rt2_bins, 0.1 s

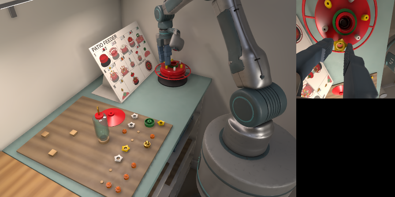R 488 -318 128, -14 8 -99, -87 47 16, 29. Base. Camera 64 645 694, 39 -69 -61, -88 -48 -1

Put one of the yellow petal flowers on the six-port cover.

0 128 128 128 128 128 128 178 128 128 128
